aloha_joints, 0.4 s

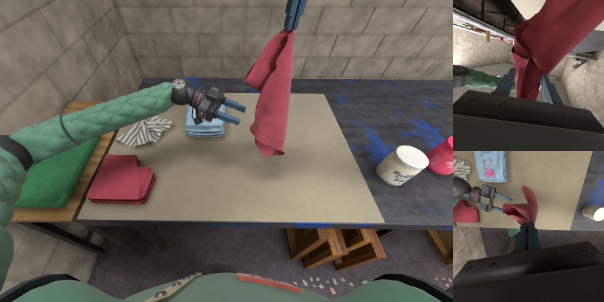R joints 105 46 -78 120 105 -103 -118, 626 -143 1352, 9 0 -100, 25 -97 2, 3. L joints 58 43 -71 111 139 -49 -75, 626 -42 1088, -34 -92 -18, 94 -35 0, 52. Torso joints 769. Base. Head 0 52. Camera 140 0 1521, 61 0 -79, 0 -100 0
[1.018, 0.744, -1.247, 1.938, 2.434, -0.849, -1.312, 0.47, 1.834, 0.800, -1.360, 2.091, 1.838, -1.794, -2.062, 0.02, 0.769, 0.000, 0.000, 0.000, -0.001, 0.899]

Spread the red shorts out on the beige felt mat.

[1.028, 0.689, -1.284, 1.948, 2.394, -0.785, -1.281, 0.47, 1.835, 0.799, -1.359, 2.090, 1.840, -1.795, -2.062, 0.05, 0.768, 0.000, 0.000, 0.000, -0.001, 0.899]
